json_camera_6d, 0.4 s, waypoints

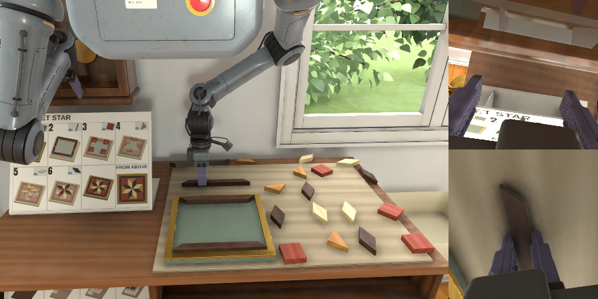R -74 102 1117, 0 91 42, -5 -42 91, 21. L -496 -173 1012, -2 51 86, 100 -2 4, 94. Base. Camera 595, 0 -91 -42
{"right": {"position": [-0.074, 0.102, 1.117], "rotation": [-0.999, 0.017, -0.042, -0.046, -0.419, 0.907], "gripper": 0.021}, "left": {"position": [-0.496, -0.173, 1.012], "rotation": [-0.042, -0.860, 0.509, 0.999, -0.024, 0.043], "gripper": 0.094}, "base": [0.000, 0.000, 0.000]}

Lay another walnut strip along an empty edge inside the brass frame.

{"right": {"position": [-0.072, 0.080, 1.104], "rotation": [-0.998, 0.026, -0.057, -0.063, -0.423, 0.904], "gripper": 0.013}, "left": {"position": [-0.496, -0.173, 1.012], "rotation": [-0.042, -0.860, 0.509, 0.999, -0.024, 0.043], "gripper": 0.094}, "base": [0.000, 0.000, 0.000]}
